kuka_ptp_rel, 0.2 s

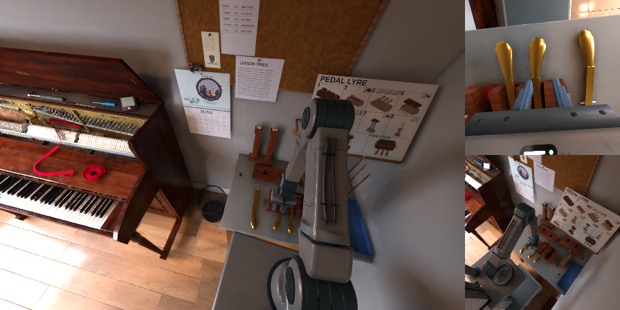R joints -8 52 -1 128 6 7 -2, 390 41 95, -13 -2 -99, -7 100 -1, 35. Torso joints 593. Base. Camera -2 172 920, 62 18 -76, 28 -96 0

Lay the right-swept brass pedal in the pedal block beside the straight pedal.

PTP_REL {A1 -6.88, A2 -0.18, A3 0.86, A4 0.61, A5 3.27, A6 -3.34, A7 4.16}
